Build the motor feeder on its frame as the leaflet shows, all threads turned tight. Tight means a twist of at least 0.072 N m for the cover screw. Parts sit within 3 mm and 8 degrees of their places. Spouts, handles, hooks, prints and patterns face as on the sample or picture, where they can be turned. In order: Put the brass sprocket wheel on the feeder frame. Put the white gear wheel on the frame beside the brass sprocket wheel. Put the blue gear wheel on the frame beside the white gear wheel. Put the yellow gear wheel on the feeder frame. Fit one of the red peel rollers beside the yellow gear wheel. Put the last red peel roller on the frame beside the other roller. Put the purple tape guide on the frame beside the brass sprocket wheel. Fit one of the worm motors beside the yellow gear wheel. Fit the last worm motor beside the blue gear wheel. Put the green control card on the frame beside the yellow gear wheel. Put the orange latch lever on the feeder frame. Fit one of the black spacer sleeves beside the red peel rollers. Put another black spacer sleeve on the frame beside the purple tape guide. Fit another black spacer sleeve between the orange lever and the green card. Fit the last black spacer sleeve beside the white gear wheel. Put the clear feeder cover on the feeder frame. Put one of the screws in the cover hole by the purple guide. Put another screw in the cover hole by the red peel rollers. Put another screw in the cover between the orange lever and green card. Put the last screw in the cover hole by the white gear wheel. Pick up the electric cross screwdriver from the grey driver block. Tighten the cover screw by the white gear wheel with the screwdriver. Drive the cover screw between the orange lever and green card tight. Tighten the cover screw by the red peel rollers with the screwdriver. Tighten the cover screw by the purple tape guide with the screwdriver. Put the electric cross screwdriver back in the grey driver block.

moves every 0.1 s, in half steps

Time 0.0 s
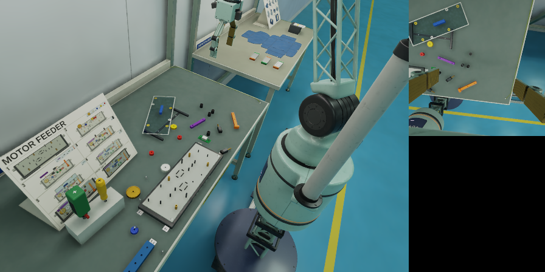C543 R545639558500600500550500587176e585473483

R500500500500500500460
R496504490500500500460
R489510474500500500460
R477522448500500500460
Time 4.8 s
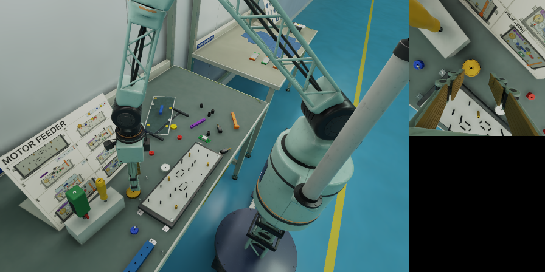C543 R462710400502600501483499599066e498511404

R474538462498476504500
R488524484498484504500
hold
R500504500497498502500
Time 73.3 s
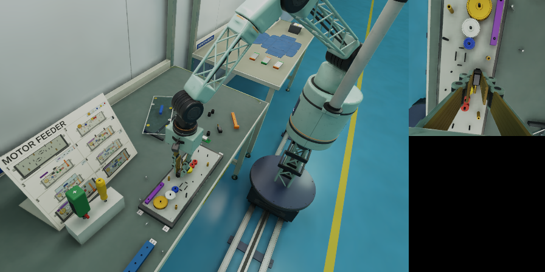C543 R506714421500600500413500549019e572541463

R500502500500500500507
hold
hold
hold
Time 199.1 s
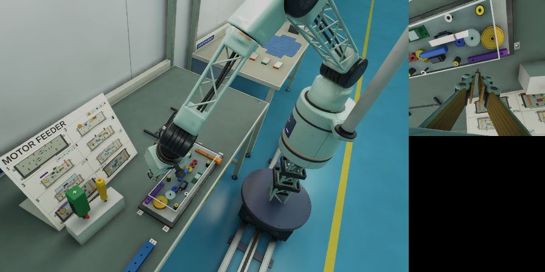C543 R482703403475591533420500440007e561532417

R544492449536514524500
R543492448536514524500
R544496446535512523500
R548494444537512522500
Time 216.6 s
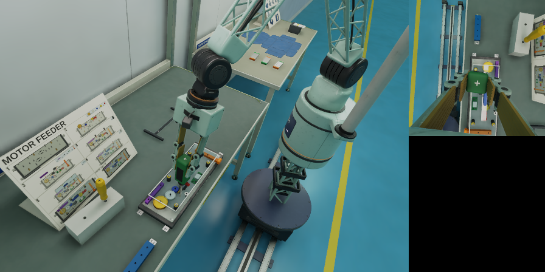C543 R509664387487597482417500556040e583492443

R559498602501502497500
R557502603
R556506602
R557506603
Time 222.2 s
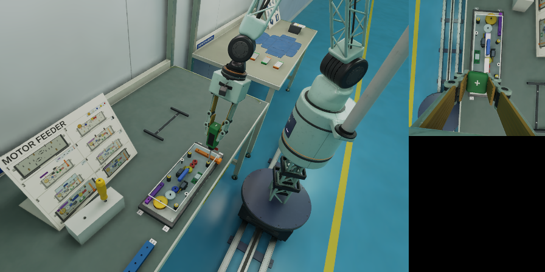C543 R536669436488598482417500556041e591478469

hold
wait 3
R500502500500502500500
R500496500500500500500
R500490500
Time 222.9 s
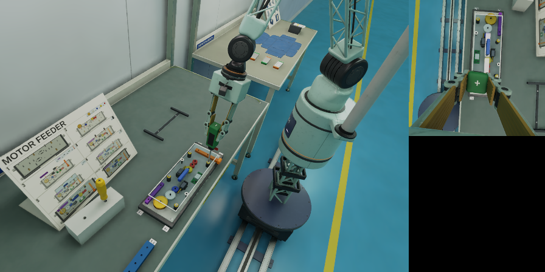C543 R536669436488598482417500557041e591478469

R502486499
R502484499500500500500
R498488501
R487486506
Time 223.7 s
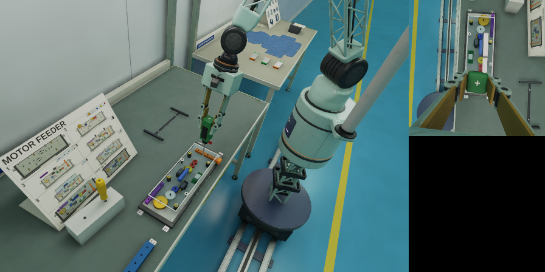C543 R527664441489598482418501557040e590478474

R428506540
R449504527500502504500
R470504516
R488500507502502503500
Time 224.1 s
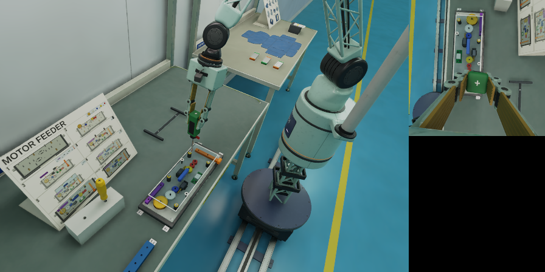C543 R515666447489598481418502557040e583482478

hold
R500498500
hold
hold
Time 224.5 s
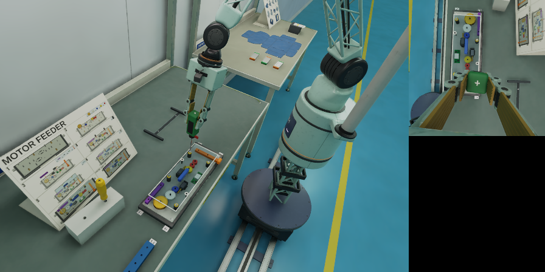C543 R515666448488598483418500558040e583481478

hold
R501502502
R501508502
R501512502
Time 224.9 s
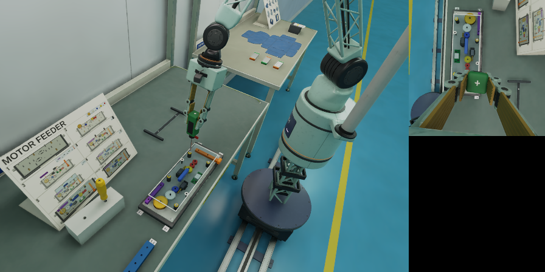C543 R515667448488598482418500558040e583482478

R500510500
R500508500
R502510499498500501500
R500510500
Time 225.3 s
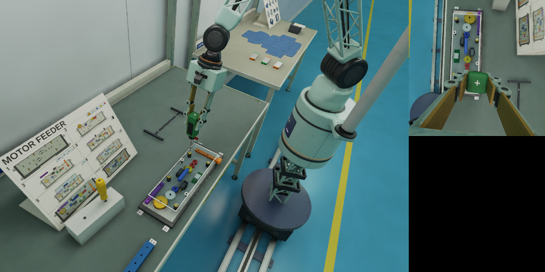C543 R515668448487598482418500558041e582482478

R500510500
hold
R502510499
hold
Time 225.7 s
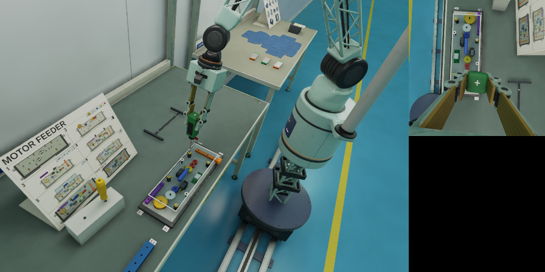C543 R515668448487597482418500558041e582483478

hold
hold
hold
hold
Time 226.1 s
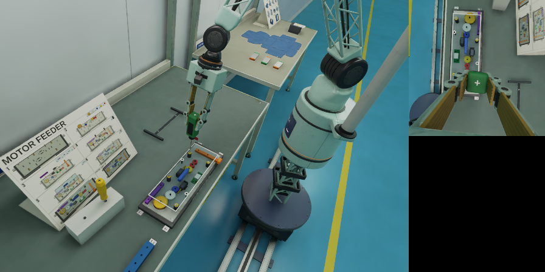C543 R515668448487598482418500558041e582483478

R500510500
hold
hold
hold
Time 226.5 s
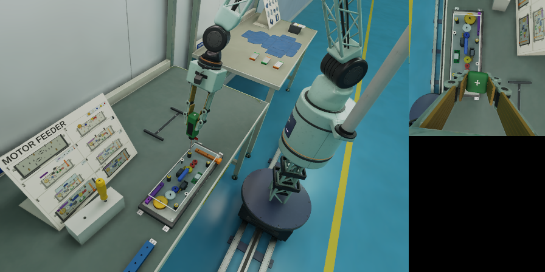C543 R515668448487597481418500558041e581483478

R502510499
hold
hold
hold
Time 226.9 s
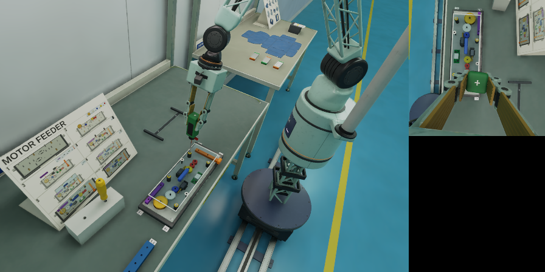C543 R515668448487597482418500558041e581483478

R500510500
hold
hold
R501510497
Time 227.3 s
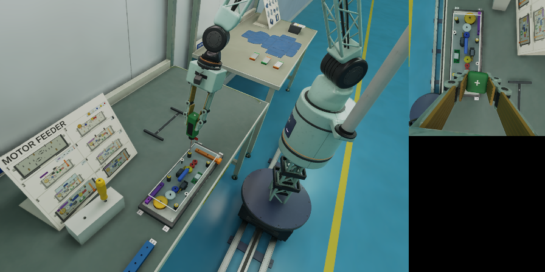C543 R515668448487597481418500558041e581483478

hold
hold
R500510500
hold
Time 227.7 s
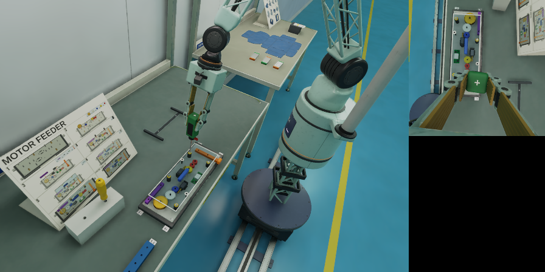C543 R515669448487597481418500558041e581483478

hold
hold
R502510499
hold
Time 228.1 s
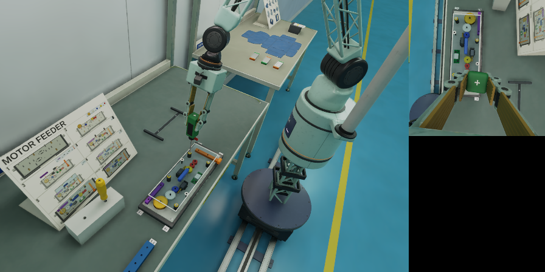C543 R515669448487597481418500558041e581483478

hold
R500510500
hold
hold
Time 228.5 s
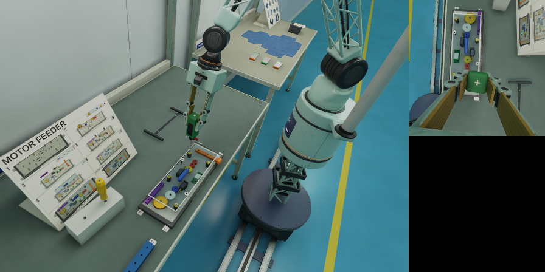C543 R515669448487597481418500558041e581483478

hold
hold
hold
hold
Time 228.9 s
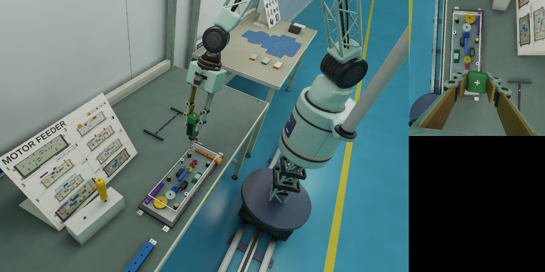C543 R515669448487597482418500558041e581483478

hold
hold
hold
hold
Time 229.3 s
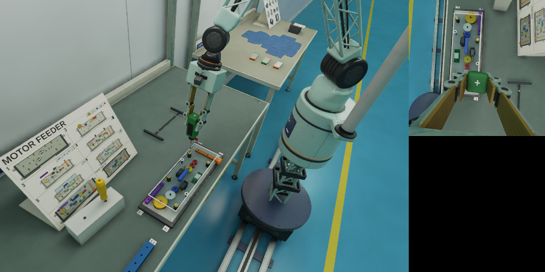C543 R515669448487597481417500556041e581483478

hold
R502502499502502499500
R502496499
R502490499
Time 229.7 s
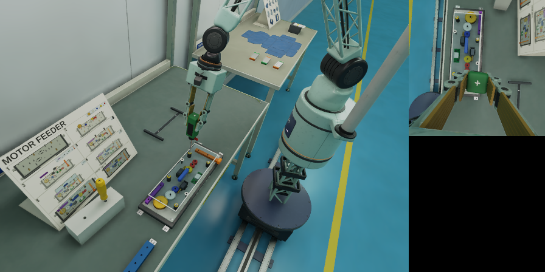C543 R515669448488598483417500556041e581483477

R500486500
R500482500
R499482498498500501500
R493484488
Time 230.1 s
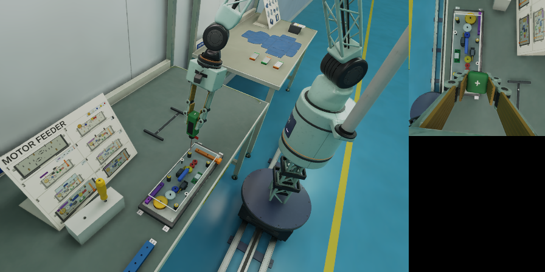C543 R515667448488598482418500557041e583482478

R484482470
R466484438
R450494411
R443502397500502500500
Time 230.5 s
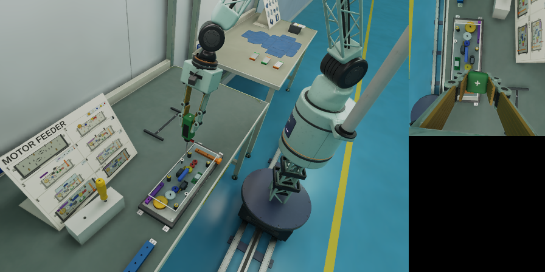C543 R509664437488598483418500557040e582484472

R443506397
R447504403
R452504412
R465502437
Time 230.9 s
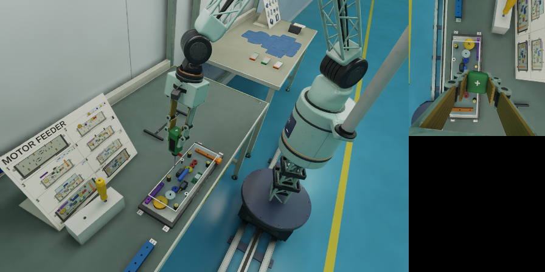C543 R497665417489598484418500558040e576491460

R480500461
R491500482
hold
hold
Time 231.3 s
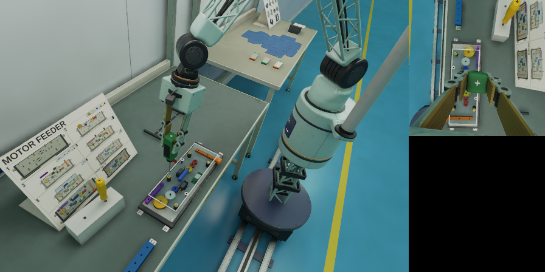C543 R494666412488598483418500558040e575493458

hold
hold
R500498500
hold
R500502500
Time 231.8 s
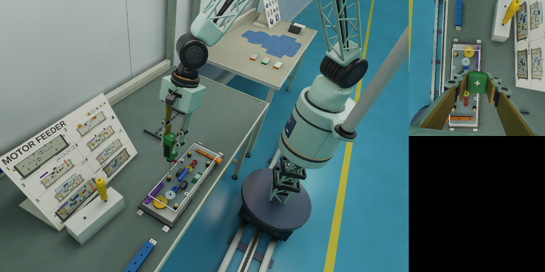C543 R495666412488598482418500558040e575493458

R500508500
R500512500
R501510502
R500508500
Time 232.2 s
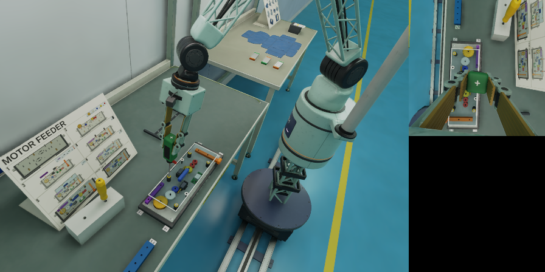C543 R495668412487598483418500558041e574494457

R500510500
hold
hold
hold
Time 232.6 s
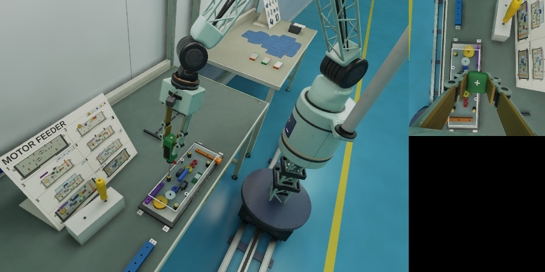C543 R495668412487598482418500557041e573494457

R500510500
hold
hold
R500510500
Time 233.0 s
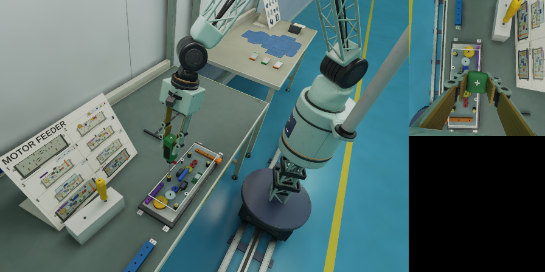C543 R495668412487598482418500557041e573494458

hold
R500510500
hold
hold
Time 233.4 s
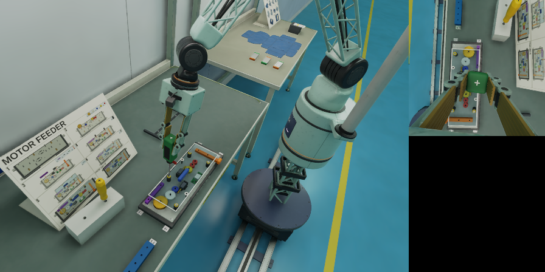C543 R494668412488598482418500557041e573494457

R500510500
hold
hold
R501510502
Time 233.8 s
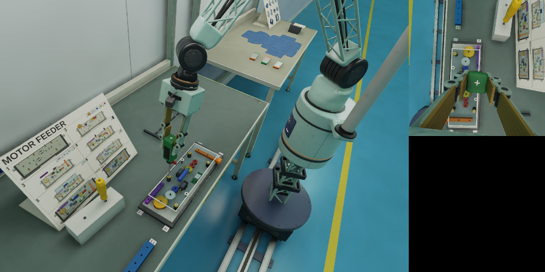C543 R494668412488598482418500557041e573494457

hold
R500510500
R500510500
hold
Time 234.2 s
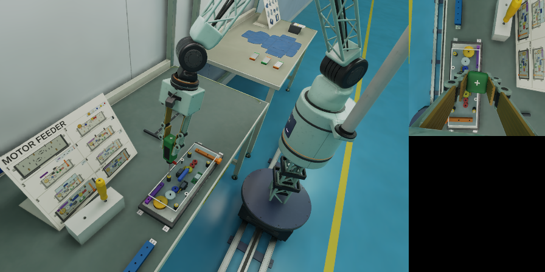C543 R494668412488598482418500557041e573494457

hold
R500510500
hold
R500510500
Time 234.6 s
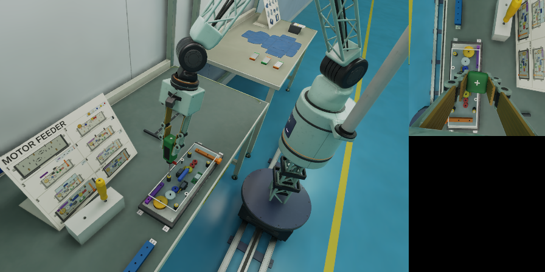C543 R494669412488598482418500557041e573494457

hold
hold
R501510502
hold
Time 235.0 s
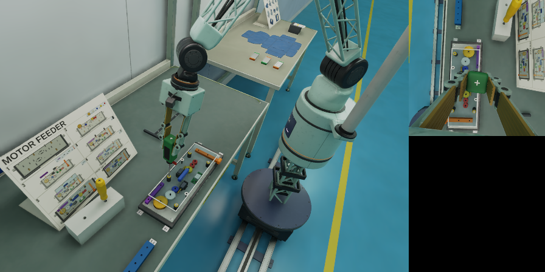C543 R494669412488598482418500557041e573495457

R500510500
hold
hold
hold
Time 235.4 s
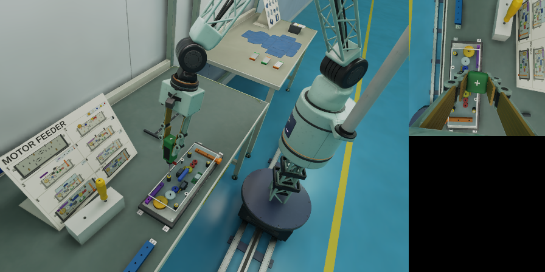C543 R494669412488598482418500557041e573495457

hold
hold
hold
hold
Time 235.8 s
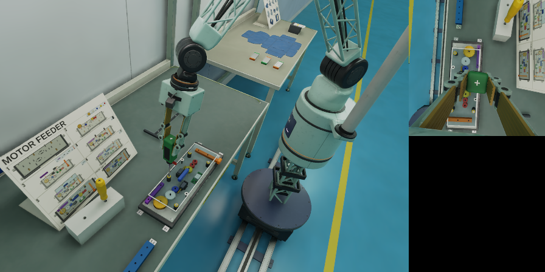C543 R494669412488598482417500556041e573495457

hold
R500502500
R501494502500502500500
R501490502
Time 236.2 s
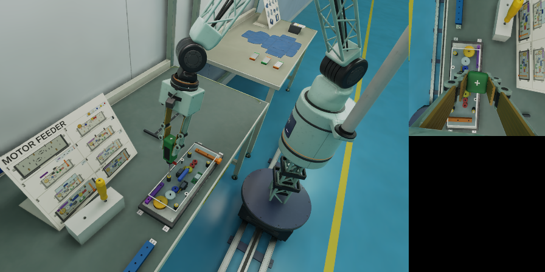C543 R494669412488598482417500556041e573495457

R500484500
R500482500
R499478498
R499476494
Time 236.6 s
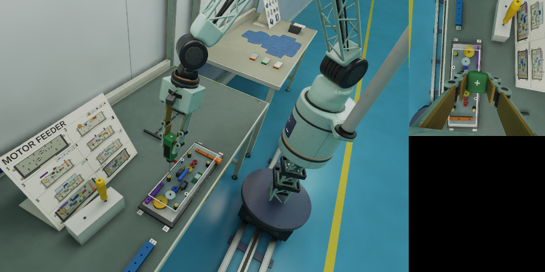C543 R494666412488598482418500557041e574493458

R496470482
R491464451
R484468418
R481482397
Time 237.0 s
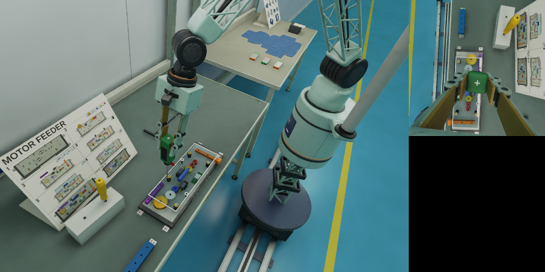C543 R492660400489598483418500557041e576493454

R479490391
R476496390
R475496391
R463498396
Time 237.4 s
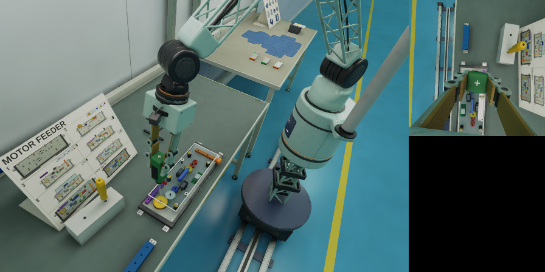C543 R487659378489598484418500557041e575500441

R450498404
R433498415
R420496428
R405498446
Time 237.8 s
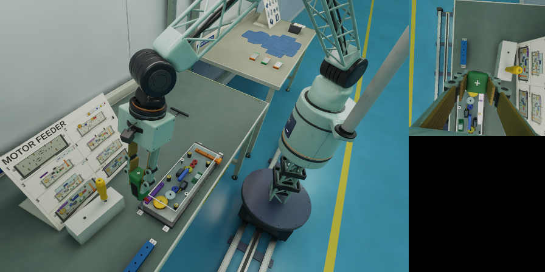C543 R475658363490598484418500557041e567513432

R395498464
R390500481496502505500
R387498493
R386498498
